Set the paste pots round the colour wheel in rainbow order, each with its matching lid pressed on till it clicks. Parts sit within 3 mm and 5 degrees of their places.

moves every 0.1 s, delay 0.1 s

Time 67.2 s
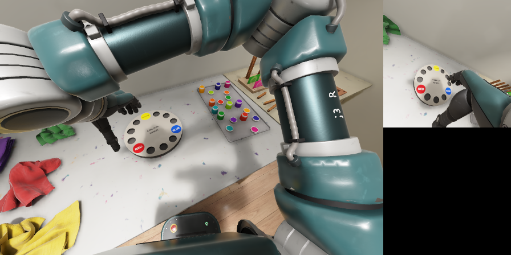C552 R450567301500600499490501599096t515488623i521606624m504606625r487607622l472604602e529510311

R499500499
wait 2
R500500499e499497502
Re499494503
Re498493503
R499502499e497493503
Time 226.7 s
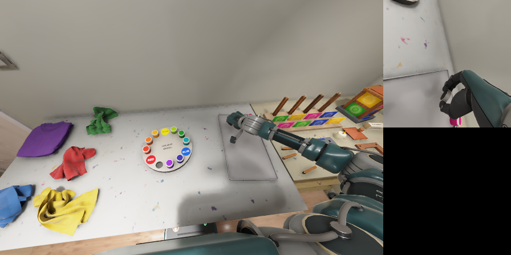C552 R561650367540585534439496580026t515528623i523565624m506573625r490543556l478542551e608583272

R512503496508501485500t500515496m500487496
R509502497506501489500t500513497i500501501m500488497
R504501498504500493500t499511497i500502500m500489496
R501500499t499510498m500489497
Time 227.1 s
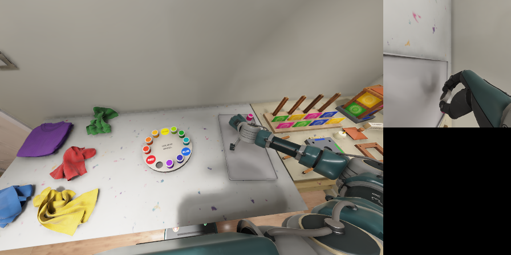C552 R567650367556571542440500580026t515528624i524565625m506573626r490543556l478542551e608585271

Rt499508498i500502500m500490497
Rm500488496
Rt499510497
R499502499
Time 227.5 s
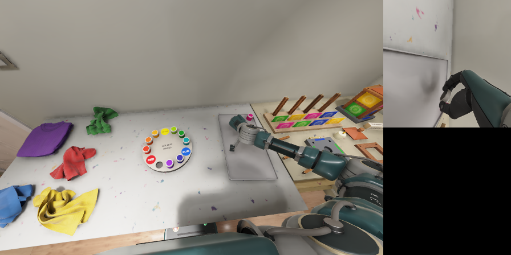C552 R567650366557571543440500580027t515527624i524566625m507573625r490543556l478542551e608585271

R499506499
R499509499t499512497i500499500m499488496
R500510499t500513497m499487496
R500511499t500514497i500498500
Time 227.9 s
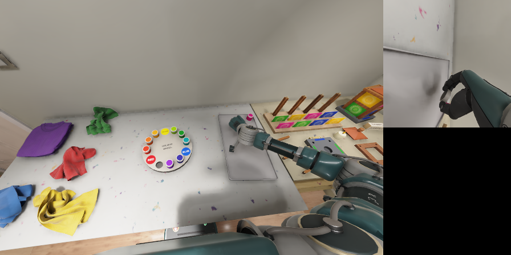C552 R567654367557571543440500580027t515527624i524566625m506572625r490543556l478542551e607587271

R499510499i500499500
R498508499t499512497i499497499m500488496
R499506499t499510497i499498499m500489497
R499504499t499508498i499499500m501490498
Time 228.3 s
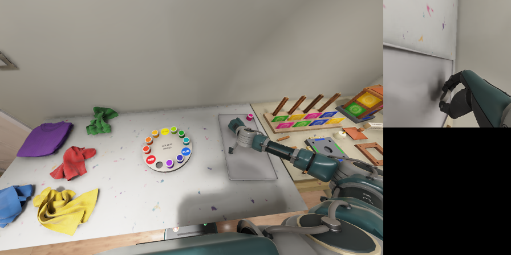C552 R567658366557571543440500580026t516527624i523564624m506572625r490543556l478542551e606589271

Rt499508498i500501500m501491497
Rm500490497
Rt498506498i500502500m500492497
Rt498505499
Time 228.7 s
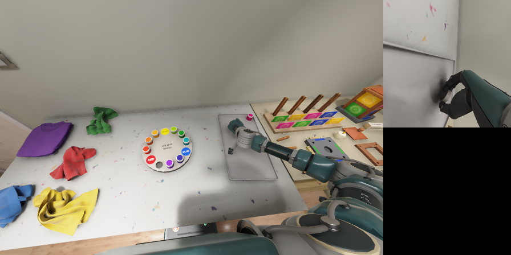C552 R567658366557571543440500580027t515527624i523564624m506572625r490543556l478542551e606590271

Rt499503499i500501500m500496499
Rt501501500i500499500m500500501
Rt501500500i500501500m500501500
Rt501499500i500502500m500502500
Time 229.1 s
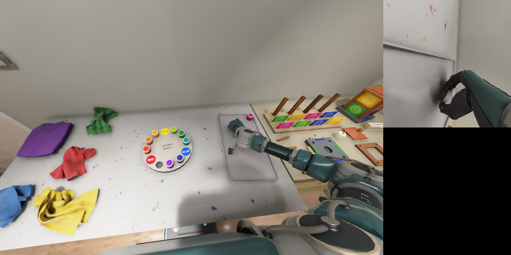C552 R567658366556571543440500580029t515525624i523565624m506573626r490543556l478542551e606590271

Rt500498500i500503500m500502499
Rt500497500i500504500m500503500
Rt500491500i500512501m500508500r500499504l500499503
Rt500491500i500515501
